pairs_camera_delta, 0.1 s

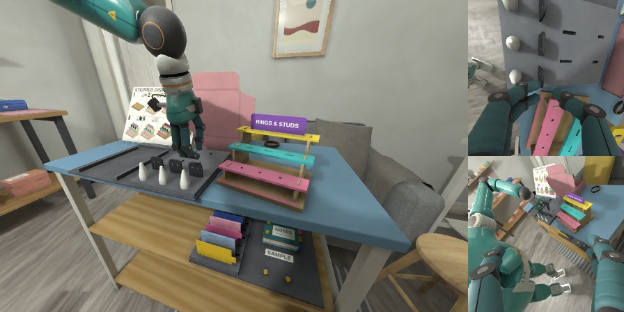R 262 -160 -35, -64 29 72, 77 21 60, 126, tips 0 -75 146, 12 74 147, -12 74 147. L -100 -17 404, 7 78 62, 29 -61 74, 18, tips 0 18 146, 12 -17 146, -12 -16 146. Base. Head 46 23. Camera 251, 0 -92 -40

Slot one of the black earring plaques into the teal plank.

R: position x=+1 y=+0 z=+0 | L: position x=-5 y=+12 z=+4 rotation rx=-0.3 ry=+0.1 rz=+0.0 grip=-1 thumb thumb_x=+0 thumb_y=+0 thumb_z=+0 index index_x=+0 index_y=+0 index_z=+0 middle middle_x=+0 middle_y=+0 middle_z=+0
